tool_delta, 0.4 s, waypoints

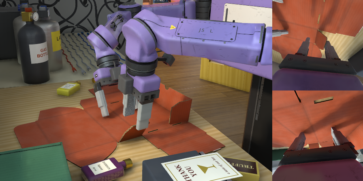R -44 369 814, 26 86 -44, 86 0 52, 89. L 0 322 662, -9 99 13, 51 16 -84, 52. Base. Camera 1119, 0 36 93, 100 0 0

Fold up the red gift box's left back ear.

R507501514499501499501 L499442507529500500498 B500500499
